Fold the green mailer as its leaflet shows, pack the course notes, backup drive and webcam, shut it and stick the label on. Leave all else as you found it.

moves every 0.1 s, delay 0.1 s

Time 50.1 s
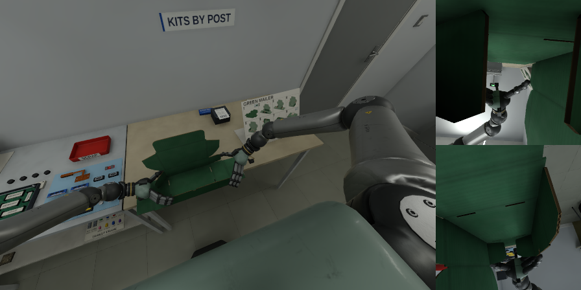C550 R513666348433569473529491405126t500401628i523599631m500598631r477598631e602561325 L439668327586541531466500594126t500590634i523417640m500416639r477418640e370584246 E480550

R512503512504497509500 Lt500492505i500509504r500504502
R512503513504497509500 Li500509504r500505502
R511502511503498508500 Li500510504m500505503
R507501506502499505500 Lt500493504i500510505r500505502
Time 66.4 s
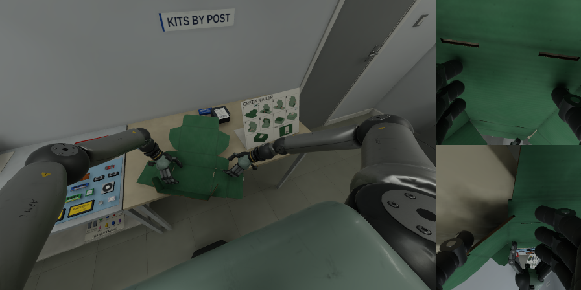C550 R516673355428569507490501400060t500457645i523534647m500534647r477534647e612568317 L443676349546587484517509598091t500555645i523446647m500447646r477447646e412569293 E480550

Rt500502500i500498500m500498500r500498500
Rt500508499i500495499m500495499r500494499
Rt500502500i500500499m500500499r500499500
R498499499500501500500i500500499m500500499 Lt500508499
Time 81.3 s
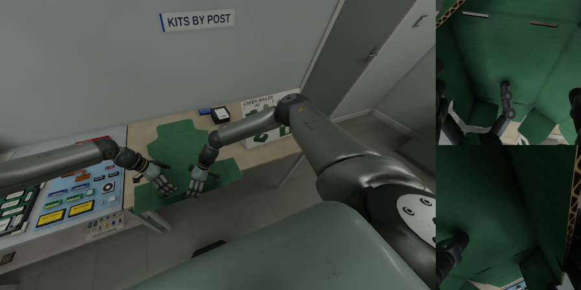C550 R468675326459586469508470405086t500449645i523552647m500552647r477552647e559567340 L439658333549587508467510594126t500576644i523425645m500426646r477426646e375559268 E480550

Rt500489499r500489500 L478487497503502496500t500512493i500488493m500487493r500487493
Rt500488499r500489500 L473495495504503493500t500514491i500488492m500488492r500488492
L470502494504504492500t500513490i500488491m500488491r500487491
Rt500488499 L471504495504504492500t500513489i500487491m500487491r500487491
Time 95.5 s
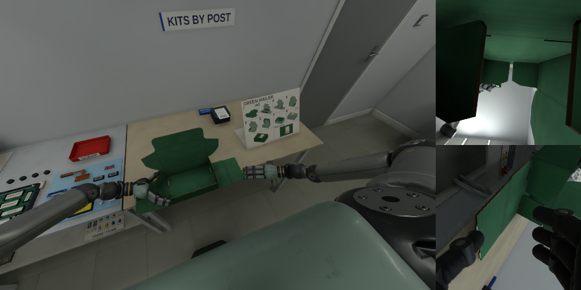C550 R542672342410539518457415470050t500465645i523533646m500533646r477533646e627573296 L437667326587541528470500595126t500595632i523416641m500413638r477414639e371588243 E480550

R512508493488514504500 Li500499499
R512508493488514504500 Lr500501501
R512508493488514503500 Lm500501501
R512508493488514503500 Lt500497502i500501500m500502501r500503501
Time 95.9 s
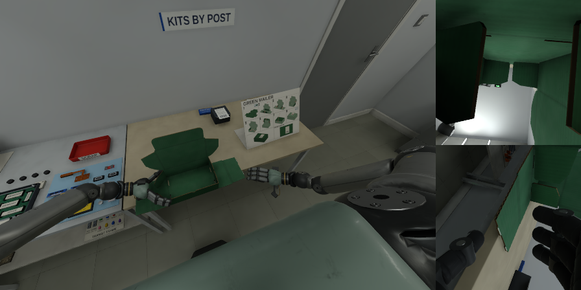C550 R549677339413539531459409499050t500465645i523533646m500533646r477533646e628575294 L437667326587541527470500595126t500595631i523415640m500412638r477413638e371588243 E480550

R512507493488515503500 Lt500496503i500502501m500503502r500504502
R511507494489513503500
R507504496493508502500 Lt500495504i500502501m500503502
hold
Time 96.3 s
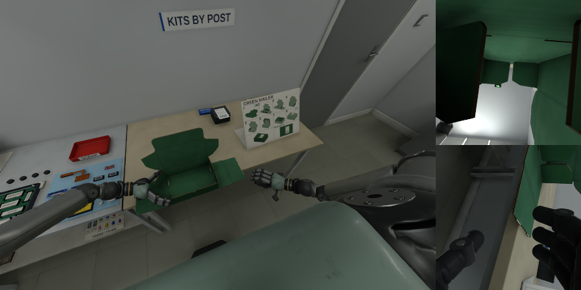C550 R553679338418541539463409517050t500465645i523533646m500533646r477533646e629576291 L437667326587541527470500595126t500594632i523416641m500413638r477414639e371588243 E480550

Lt500496503
R499499499500500500500 Lt500498501
Lm500501501r500502501
R499502499500501501500 Lr500501500
R497513500502505503500 Lt500499501i500500501
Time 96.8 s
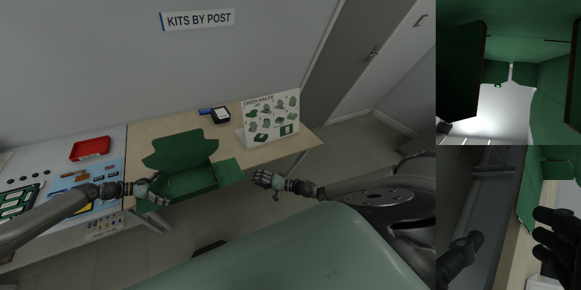C550 R552679338418541539463409518050t500465645i523533646m500533646r477533646e629577291 L437667326587541527470500595126t500594632i523417641m500413638r477414639e371588243 E480550

R494526501504510506500 Lm500501500
R492532501505513507500 Li500502501r500502502
R491531501505513507500 Li500500499
R488527504505512506500e471548489 Lr500502501
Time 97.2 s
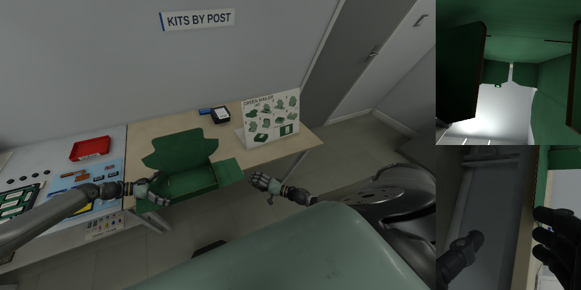C550 R550692339422530555476405517050t500465645i523533646m500533646r477533646e620596289 L437667326587541527470500595126t500595632i523416641m500412638r477413639e370588243 E480550

R484522508504510505500 Lr500501501
R480511515 Li500499500
R478501518 Lr500502501
R487485514499497498500
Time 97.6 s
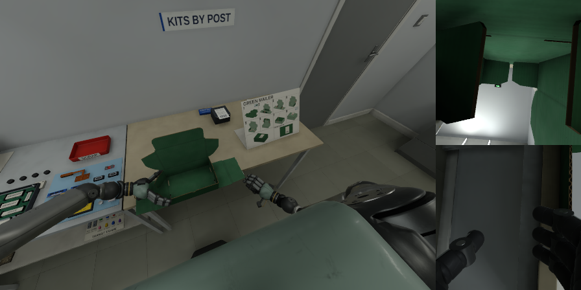C550 R543698344426524563481403516050t500465645i523533646m500533646r477533646e611607288 L437667326587541527470500595126t500595632i523415640m500412638r477413639e371588243 E480550

R496473506497492495500
R501470502495488493500
R500472501495487492500 Lr500502501
R499475501495486491500
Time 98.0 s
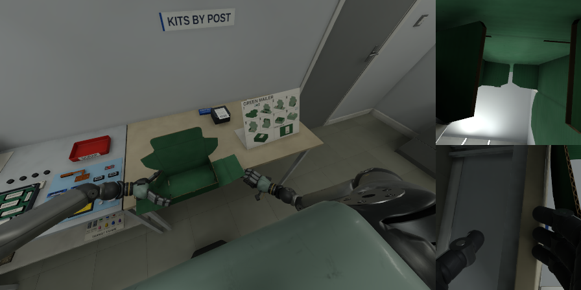C550 R540688347421533552472406517050t500465645i523533646m500533646r477532646e620590295 L437667326587541528470500595126t500595632i523415640m500412638r477413638e371588243 E480550

R498478501495484491500
R497480501495484490500
R496481502496484490500
R495483501496484490500
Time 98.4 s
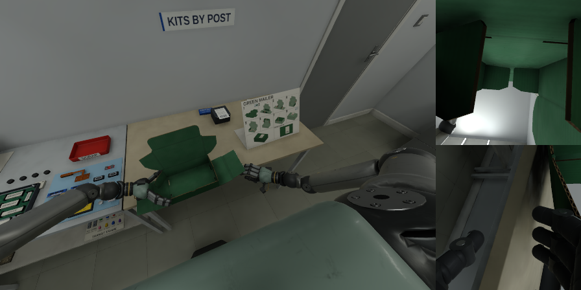C550 R539679347417549528454413514050t500465645i523532646m500533646r477533646e625575298 L437667326587541528469500595126t500596631i523415640m500412638r477413638e371588243 E480550

R493484501497483490500i500501501
R490484501498483492500e495485514
R487484500498483493500e492489516 Li500501500
R482483500499482495500 Lr500503502
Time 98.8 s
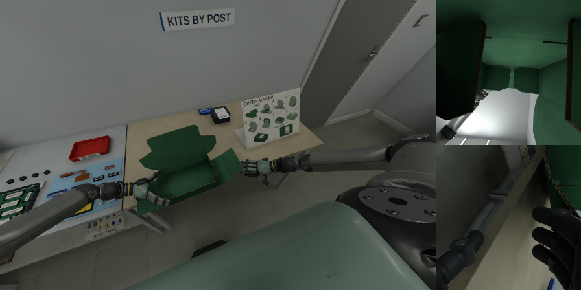C550 R536673348419558509442419505050t500465645i523532647m500533646r477533646e624568302 L437668326587541528469500595126t500596631i523415640m500412638r477413638e370588243 E480550

R479484498499481497500i500502500 Lm500502501
R476485497499481500500 L500499499501500500500
R474485497499482503500 Lr500504502
R472485495499486504500 Lt500497502
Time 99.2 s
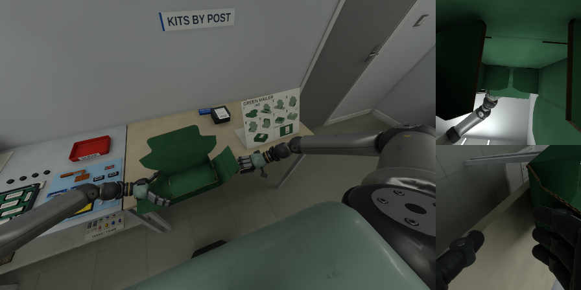C550 R527667347421560487441420490050t500465645i523533647m500533646r477533646e618568310 L437667325587541528469500595126t500596631i523416640m500412638r477412638e370588242 E480550

R472485493499491505500i500501499
R471486490499495505500
R471487488499498504500 Lm500503502
R471488488 Lt500497502
